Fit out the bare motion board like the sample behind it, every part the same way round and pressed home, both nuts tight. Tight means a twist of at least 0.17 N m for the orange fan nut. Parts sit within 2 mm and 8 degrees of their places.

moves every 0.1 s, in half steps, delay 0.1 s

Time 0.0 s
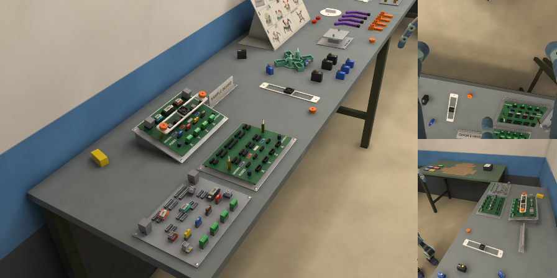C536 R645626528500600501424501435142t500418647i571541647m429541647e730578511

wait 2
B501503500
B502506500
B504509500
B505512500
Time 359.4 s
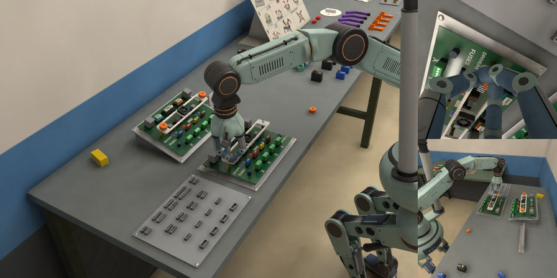C536 R506688496506600506424501565007t500491646i508489641m511504634e583621525

R482502507506616508500
R481502508506614508500
R483502511508614506500
R487502516509616508500m505489492
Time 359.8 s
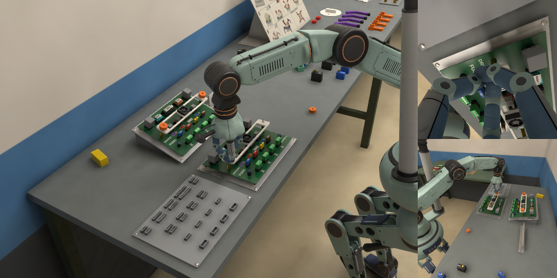C536 R506688494506600505500495600007t500493646i508486641m512501634e582621525

R486502517509616508500
R485502520508610506500m505490493
R486500524507568505500t500520486i470503482m506489493
R489500527504524502500
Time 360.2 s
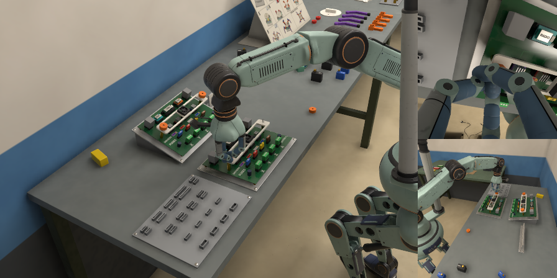C536 R506688493506600505575492566005t500498643i508484640m512501633e582621524

Rm506489493
R494500531i469502480
Rt500518486i470501479m506490492
Rt500511491i477505486m498495499
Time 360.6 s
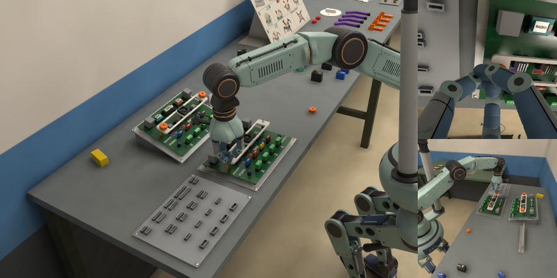C536 R505688492505600505581493558005t500499644i509485642m512501634e582622524

Rt500494498i496515499m481505509
Rt500479502i511524504m468513512
Rt500477502i514526505m464515513
Rt500475503i513527507m463517513
Rt500468505i492511500m495502503
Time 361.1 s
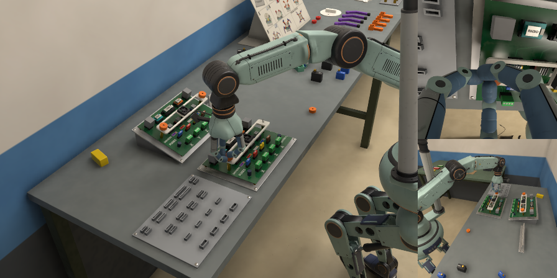C536 R504687496505600505582493557011t500482646i514493641m495504639e582622525

Rt500476505i472490482m516493491
Rt500503501i460479465m530485476
Rt500513498i461478467m532483475
Ri466481473m521490485
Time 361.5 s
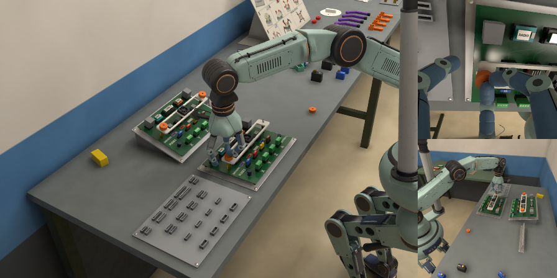C536 R504688498505600506582492557021t500456651i509505640m500498634e582622526

Rt500472500i519510508m465521523
Rt500506498i526514508
Ri528516508
Ri522512505m480513509
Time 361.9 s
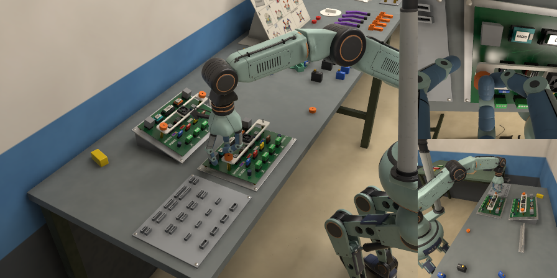C536 R505687497505600506582492557027t500453651i513508644m497500638e582621525

Ri504502501m479512510
Ri495497499m478513510
Ri491495498m476514510
Rm474515510
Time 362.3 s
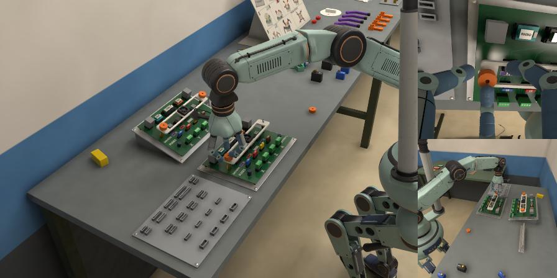C536 R504687496505600506582493557031t500474647i529516648m490506640e582622525

Rm473516510
Rm472516510
Rm471517509
Rm470518509
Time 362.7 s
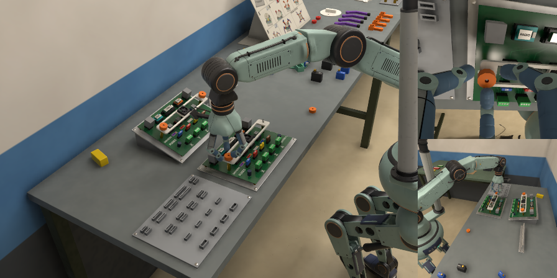C536 R504686497505600506582493557030t500474647i523513647m485508642e582622525

Rm503499499
Rm516491497
Rm518490496
hold
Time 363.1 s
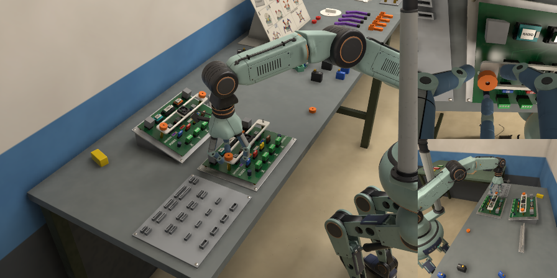C536 R505688496506600506582492557047t500474647i523513647m463521650e582622525

hold
hold
hold
hold
R500500500500498500500
